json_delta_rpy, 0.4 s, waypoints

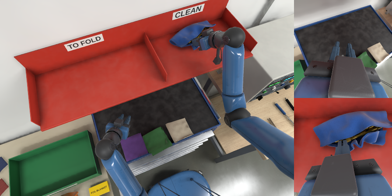R 724 -256 353, 70 12 -71, 17 -99 0, 3. L 557 180 184, 62 -48 -62, -61 -79 0, 24. Base. Camera 244 176 991, 42 -15 -90, -38 -93 -2

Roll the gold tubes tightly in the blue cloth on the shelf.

{"right": {"position": {"x": 5.3, "y": -27.2, "z": -0.6}, "rotation": {"roll": 0.0, "pitch": 0.0, "yaw": -0.1}}, "left": {"position": {"x": 0.2, "y": -0.3, "z": -0.1}}}
